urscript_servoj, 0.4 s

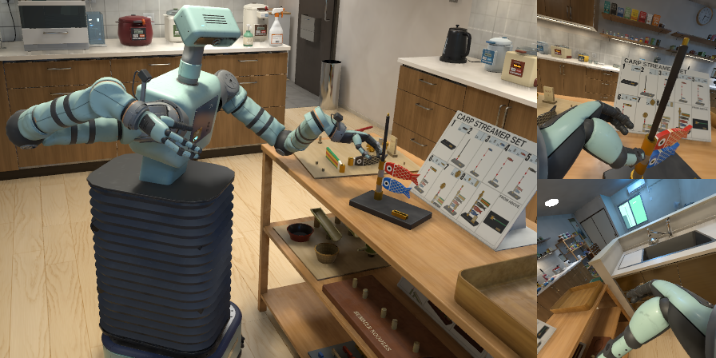R joints -65 53 100 131 128 -56 99, 296 -478 343, 72 57 -39, 53 -82 -21, 81, tips 13 -10 103, 18 89 104, 3 90 105. L joints 55 24 -27 108 28 -106 149, 645 98 153, 68 -47 -55, -58 -81 -2, 32, tips 13 -17 105, 20 -62 106, 6 -62 106. Torso joints 167. Base. Camera 748 -1523 732, -24 89 -39, 96 27 3
servoj([-1.1360, 0.9181, 1.7506, 2.2816, 2.2307, -0.9800, 1.7296]) # right
rq_move(0) # right
set_thumb([0.013, -0.010, 0.103]) # right
set_index([0.018, 0.089, 0.104]) # right
set_middle([0.003, 0.090, 0.105]) # right
servoj([0.9641, 0.4208, -0.4700, 1.8921, 0.4909, -1.8571, 2.5941]) # left
rq_move(155) # left
set_thumb([0.013, -0.017, 0.105]) # left
set_index([0.020, -0.062, 0.106]) # left
set_middle([0.006, -0.062, 0.106]) # left
set_torso([0.167])
set_base([0.000, 0.000, 0.0000])

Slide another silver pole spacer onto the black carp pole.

servoj([0.9569, 0.4324, -0.4595, 1.9310, 0.5190, -1.8960, 2.6035]) # left
rq_move(154) # left
set_index([0.020, -0.061, 0.106]) # left
set_middle([0.006, -0.061, 0.106]) # left
set_base([0.000, 0.000, -0.0003])
